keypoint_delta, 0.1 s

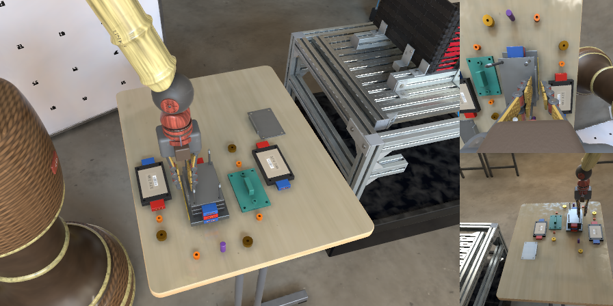R -105 748 582, 0 100 0, -97 0 -26, 20. Camera 1538, 1 74 67, 100 -1 0

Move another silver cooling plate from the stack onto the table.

R500500500481500495519500505
